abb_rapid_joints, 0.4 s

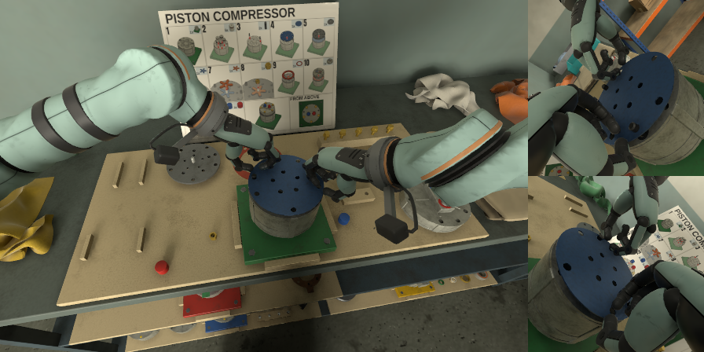R joints 136 76 -121 140 58 -37 85, 441 -100 133, 11 10 -99, 73 67 15, 2, tips 15 29 91, 15 50 92, 5 36 63. L joints 81 49 -49 107 116 -76 4, 483 5 135, 3 -11 -99, -4 99 -12, 2, tips 15 -29 91, 15 -50 92, 5 -37 62. Torso joints 155. Base. Head -1 37. Camera 207 -2 459, 63 -1 -78, -2 -100 0
T_ROB_R: MoveAbsJ [135.8,76.4,-120.7,140.3,58.5,-37.4,85.0], vmax, fine, tool0;
T_ROB_R: g_MoveTo 2.1;
T_ROB_R: Set_thumb [14.6,28.5,90.7];
T_ROB_R: Set_index [15.0,50.1,91.8];
T_ROB_R: Set_middle [5.3,36.5,62.5];
T_ROB_L: MoveAbsJ [80.9,48.5,-48.6,107.3,115.8,-75.8,4.2], vmax, fine, tool0;
T_ROB_L: g_MoveTo 1.9;
T_ROB_L: Set_thumb [14.8,-28.7,90.7];
T_ROB_L: Set_index [15.2,-50.0,91.7];
T_ROB_L: Set_middle [5.2,-36.5,62.2];
Set_torso [154.6];
Set_base [0.0,0.0,0.0];
Set_head [-1.0,37.0];

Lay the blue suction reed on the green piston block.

T_ROB_R: MoveAbsJ [134.3,76.6,-120.2,140.8,56.7,-38.1,86.2], vmax, fine, tool0;
T_ROB_R: g_MoveTo 0.0;
T_ROB_R: Set_thumb [16.7,37.6,85.6];
T_ROB_R: Set_index [14.3,50.6,92.2];
T_ROB_R: Set_middle [5.2,35.9,62.2];
T_ROB_L: MoveAbsJ [79.9,48.8,-48.6,107.3,115.4,-75.5,3.2], vmax, fine, tool0;
T_ROB_L: g_MoveTo 0.2;
T_ROB_L: Set_thumb [17.7,-37.9,84.7];
T_ROB_L: Set_index [15.0,-50.3,92.6];
T_ROB_L: Set_middle [5.2,-36.6,62.2];
Set_base [0.0,-0.1,0.0];
